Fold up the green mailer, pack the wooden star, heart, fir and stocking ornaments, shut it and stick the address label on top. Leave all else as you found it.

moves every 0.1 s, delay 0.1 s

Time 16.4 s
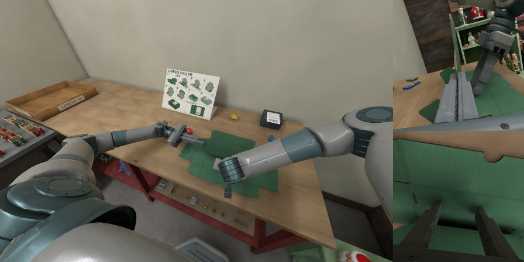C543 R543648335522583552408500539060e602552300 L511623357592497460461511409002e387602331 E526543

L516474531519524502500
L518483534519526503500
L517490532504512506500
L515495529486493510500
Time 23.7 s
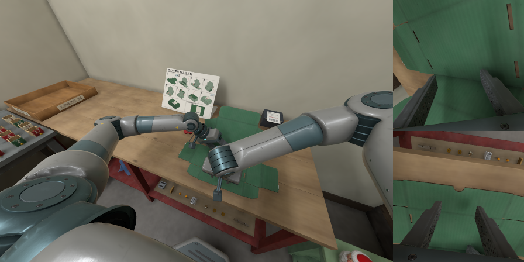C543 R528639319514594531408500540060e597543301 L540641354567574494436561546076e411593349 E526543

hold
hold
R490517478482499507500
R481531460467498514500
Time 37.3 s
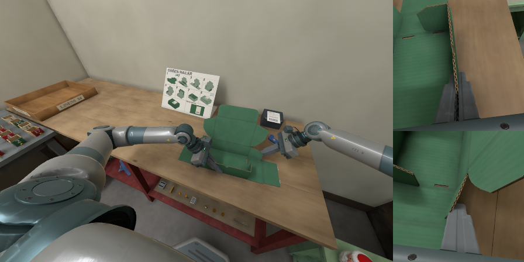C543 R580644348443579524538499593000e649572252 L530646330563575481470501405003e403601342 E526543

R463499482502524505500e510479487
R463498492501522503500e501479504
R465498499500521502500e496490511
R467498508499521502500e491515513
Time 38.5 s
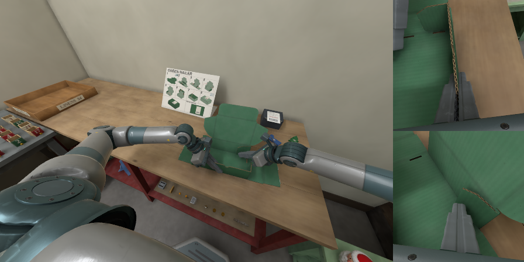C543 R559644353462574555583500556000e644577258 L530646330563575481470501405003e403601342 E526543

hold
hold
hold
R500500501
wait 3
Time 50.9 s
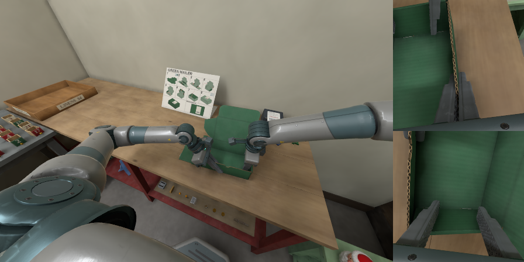C543 R562642339513597518530479593066e618537288 L531646330562576481469501405003e405601343 E526543

R503507494
R506503495
R508500497
R510500497
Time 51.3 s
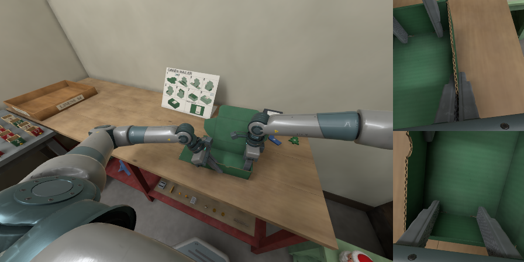C543 R562646337504600499530500595066e620546288 L531646330562576481469501405003e405601343 E526543

R509497498504500497500
R509492501509500495500
R507484504518499492500
R506475508527499489500
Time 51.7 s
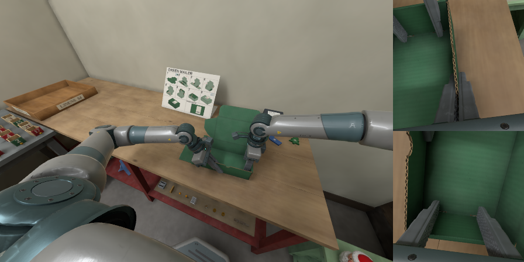C543 R562645337504600502531496595066e621545287 L531646329562576481469501405003e405601343 E526543

R505470509534499487500
R504468509538499486500
R505473507531507488500
R506482503519518492500
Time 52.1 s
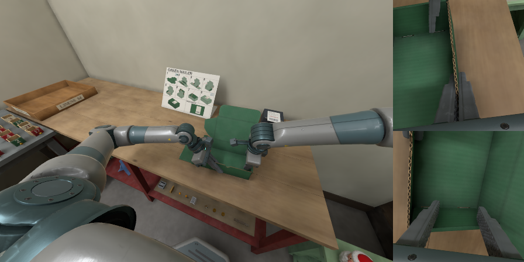C543 R563636340518590540528457586066e621537286 L531646330562576480469501405003e405601343 E526543

R507496502509521496500
R505508501
R503516500
R501519499
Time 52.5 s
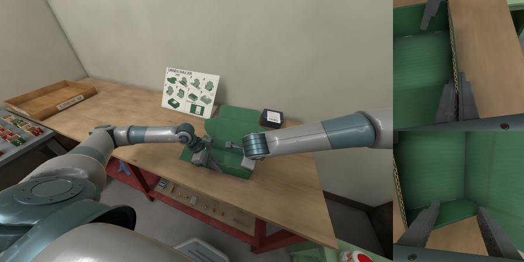C543 R565634341530584545540446574066e617539289 L531646330562576480469501405003e405601343 E526543

R501517499
hold
hold
hold
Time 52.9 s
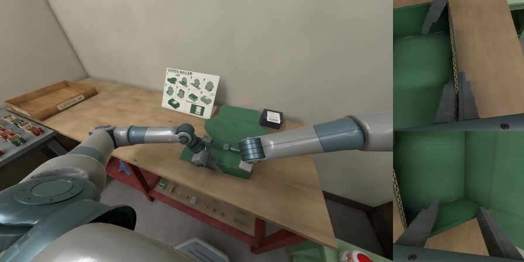C543 R565636342533582548540442571068e616542291 L531646330562576481469502405003e405601343 E526543

hold
R500507499
R498500499494500503500
R495489499490496505500e506482493
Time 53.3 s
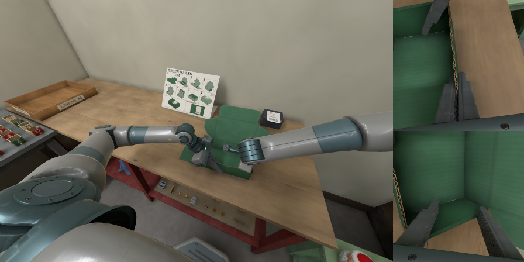C543 R565636342533581548540442571068e616542291 L531646330562576481469502405003e405601343 E526543

R490478497486491509500
R486472485483482520500
R481471472483476532500
R473477465486475544500
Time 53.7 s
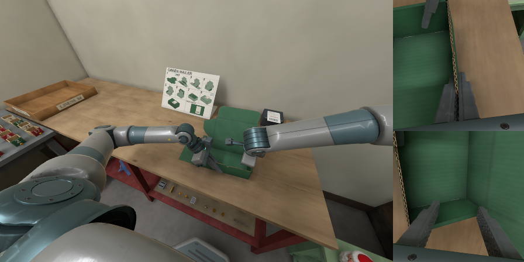C543 R562631340522589539538455581066e620536286 L531646330562576481470501405003e404601342 E526543

R464481466489480552500
R457486471492486555500
R456493477494491552500
R464516487496495538500e521566471
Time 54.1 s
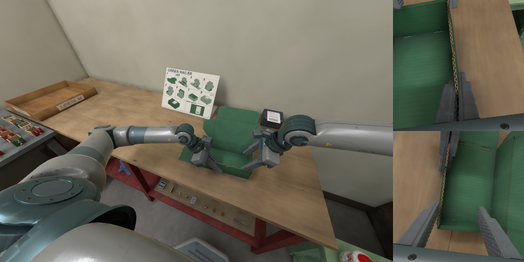C543 R550625328459588523531490594066e645550261 L530647330562576481470501405003e404601343 E526543

R473541496 L498509498
R480557501 L498504498
R484558502 L498500498
R490541501 L499499498
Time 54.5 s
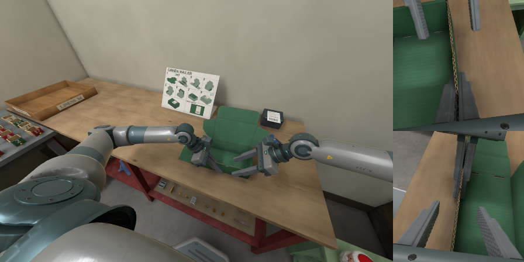C543 R541637327438576519529500596066e645566260 L530646330562576481470501405003e403601342 E526543

R495522500
hold
hold
hold
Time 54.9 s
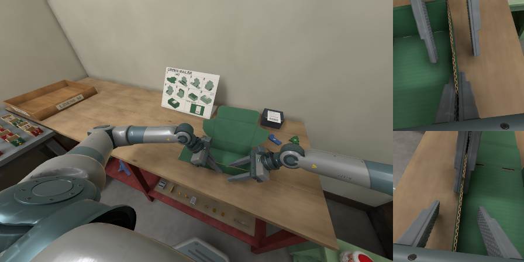C543 R540645327437576519529500596066e644570260 L530646329562576481470501405003e403601342 E526543

hold
hold
hold
R500500498
hold
hold
R500499498
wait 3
R500502499500500500460 L500500499499500500517
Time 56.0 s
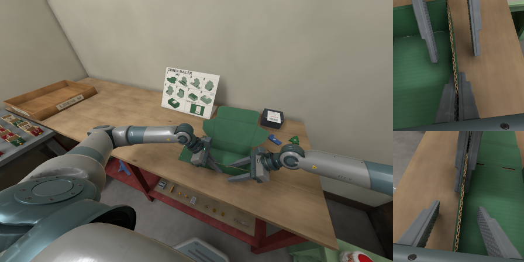C543 R540645326438576519530500596066e644570260 L530646329562576481470501405003e403601342 E526543

R500505499500500500460 L498496499
R500505499500500500460 L491479502
R499503499500500500474 L482458505
R499504498 L475440507
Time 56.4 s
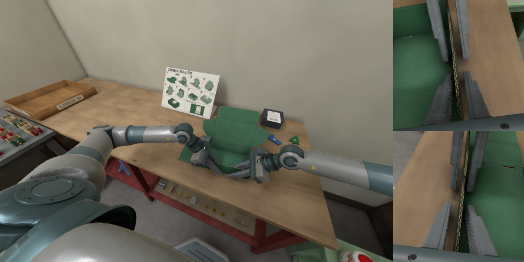C543 R540646326437576519530500596004e644571260 L528643330562576480470500405020e401597342 E526543

R499507498 L470436506500500501500
R500509498 L459453501501500508500
R500511498 L448477495501501516500e481463501
L441498489501501521500
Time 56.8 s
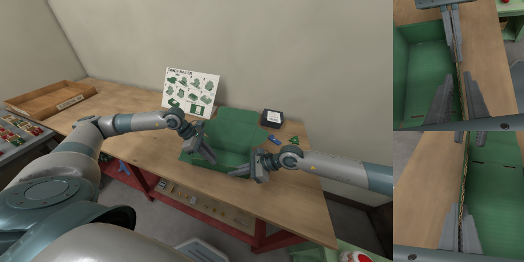C543 R540646327438576519529500596003e644571261 L520626332561577481470500404020e395588343 E526543

L439512485500501522500
L442523480499501520500
L449529477498501517500
L465523482498501512500
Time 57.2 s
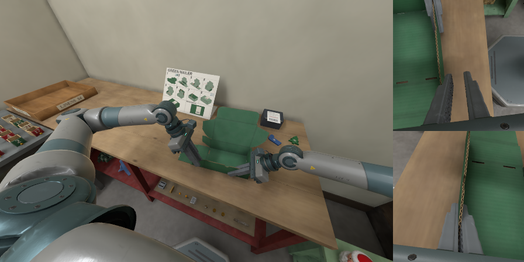C543 R540646327438576520529500596003e644571261 L499629327540590481471493405020e387580341 E526543

L481513489
hold
hold
hold
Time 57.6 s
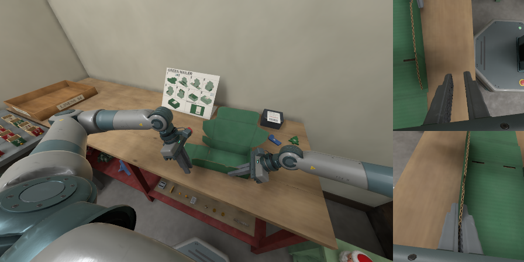C543 R540646327438576520529500596003e644571261 L492634324533592480471490405020e385580339 E526543

hold
L505512503502500499480
L509523507504499499500
L517527516505499499500
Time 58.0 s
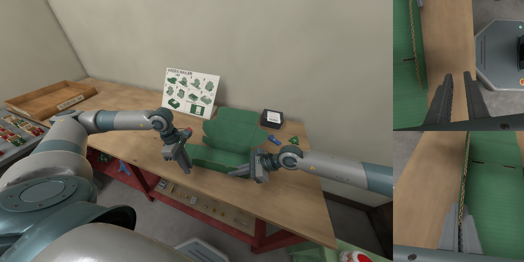C543 R540646327438576520529500596003e644571261 L493637325534592481471491405000e386581340 E526543

L521522525505499499500
L517513532504500499500
L509506534503500499500
L505502535503500499500
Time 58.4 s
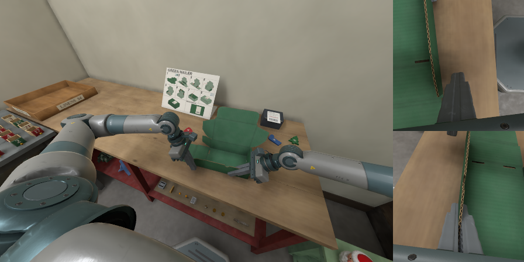C543 R540646327438576519529500596003e644571261 L498643332534593485471495404000e390585341 E526543

L508500534
L515499531503500499500
L522499528e522502513
L528499521
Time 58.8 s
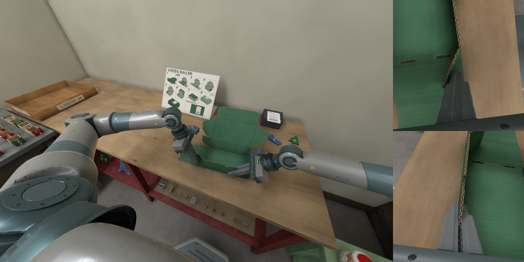C543 R540646327438576520529500596003e644571261 L502643344535593487470498404000e394586344 E526543

L532499514
L536499504498499501500
L537500495495499502500
L535500486492500503500
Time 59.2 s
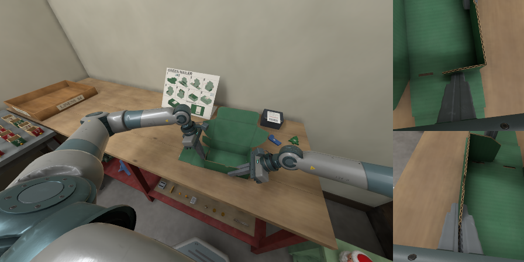C543 R540647327438576520529500596003e644571261 L513643347535593486471496404000e406589349 E526543

L531500479491500503500
L523499475491500502500
L516499474492500502500
L508499480494500501500
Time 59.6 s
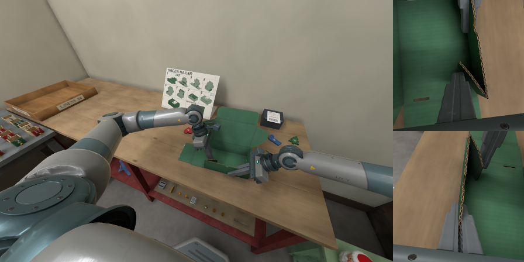C543 R540647327438576520530500596003e644571261 L520643341532592477471487405000e414591351 E526543

L503500491497500500500
L494500510503500499500
L484499528508500497500
L464498540512500496500
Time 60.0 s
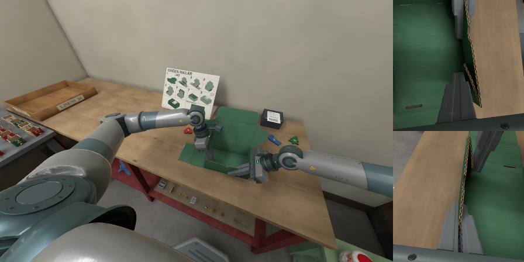C543 R540647327438576520529500596003e644571261 L520643341532592477471487405000e414591351 E526543

L447496547513500496500
L445496556511502498500
L453495565507505500500
L468497575504507502500
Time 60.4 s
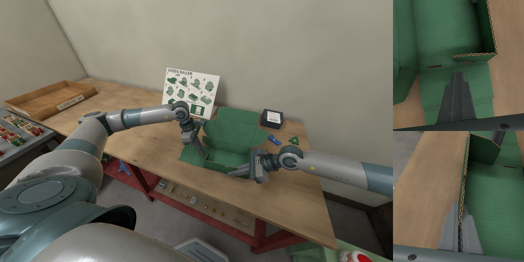C543 R540647327438576520529499596003e644571261 L506642355535593488470499405000e401587347 E526543

L481498581502509503500
L502499580501511501500e538494521
L523499573499512498500
L546499552498510494500
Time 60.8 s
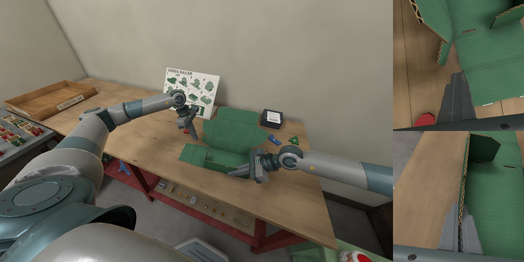C543 R540647327438576520529500596003e644571261 L502641384533593484458499409000e407583351 E526543

L558499528497508492500
L552499497495505489500
L535500474494501487500
L507504466496496489500
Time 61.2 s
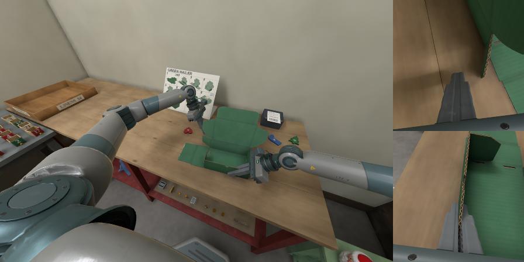C543 R540646327438576519530500596003e644571261 L518641388541588476452499413000e420587355 E526543

L483507468498490493500
L472506468498484494500
L471504466497480493500
L480502460496478488500
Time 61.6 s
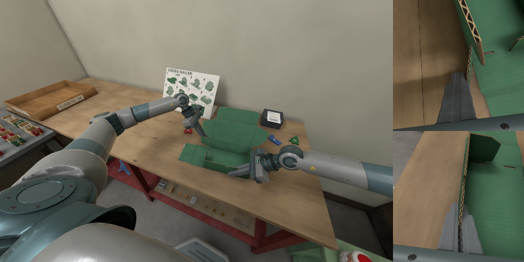C543 R540646327438576519529500596003e644571261 L512643377552584482465501406000e403590347 E526543

L491500456496477485500
L505499455497475487500
L517499458498474492500
L529498466498473496500
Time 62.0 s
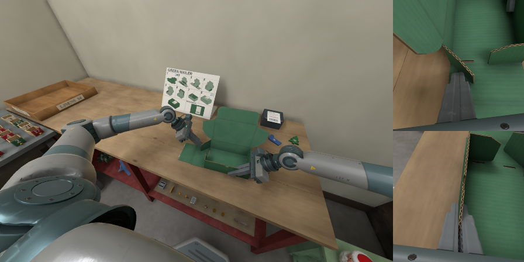C543 R540646327438576520529499596003e644571261 L510644366565576494489501401000e389590338 E526543

L536499475499473498500
L540498488499473499500
L539498499500474499500
L535497509500479499500
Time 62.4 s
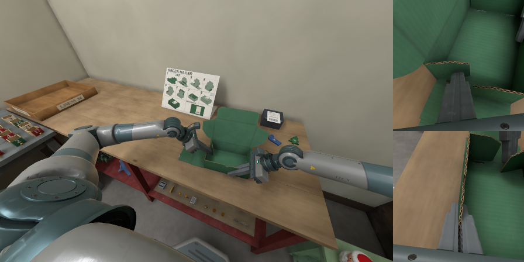C543 R540646327438576520529499596003e644571261 L521644358565575513519500402000e392597337 E526543

L528498513500485499500
L519499511500491499500
hold
hold
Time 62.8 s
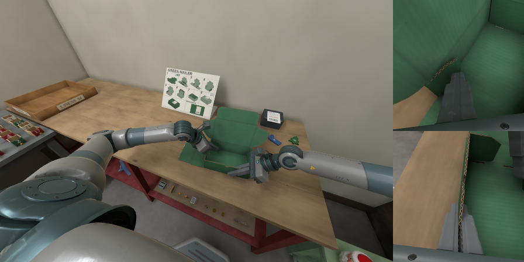C543 R540646327438576520530500595003e644571261 L529643361562574524535500406000e403605339 E526543

hold
L501500501
hold
L494500497500504500500
L481500489500511500500
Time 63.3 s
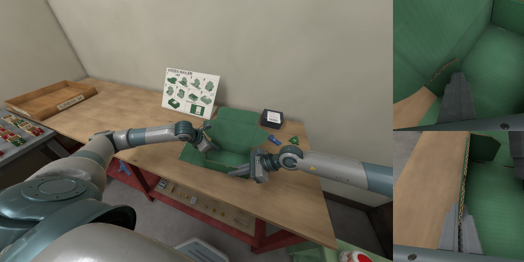C543 R540647327438576520530499595003e644571261 L530643362562574524536500407000e404606340 E526543

L467493488501520504500
L456481495503528510500
L458469505507531520500
L467463513512530532500e524447536
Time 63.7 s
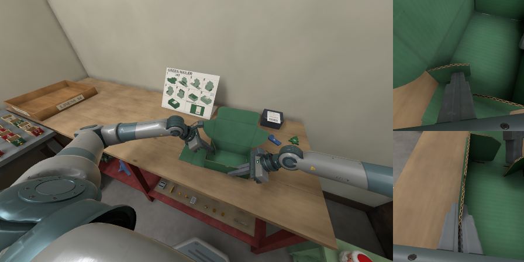C543 R540647327438576520530499595003e644571261 L518639360560579511511505401000e394593340 E526543

L481462516514524536500
L500463515511516528500
L513473512
L518493508
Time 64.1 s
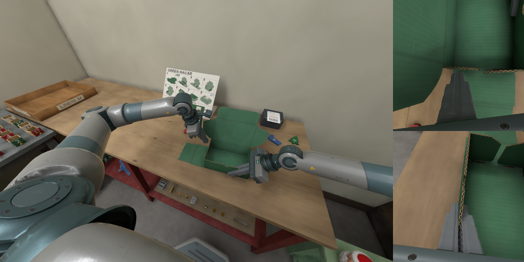C543 R540647327438576520530499595003e644571261 L514629364536592511487517402000e404583350 E526543

L514510503
L507518496
L500517489
L496512480
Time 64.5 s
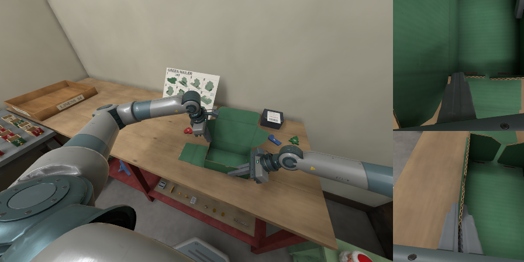C543 R540647327438576520530499595003e644571261 L518631365533594512485517403000e413583353 E526543

L491504477
L486492480
L484485487
L488485494
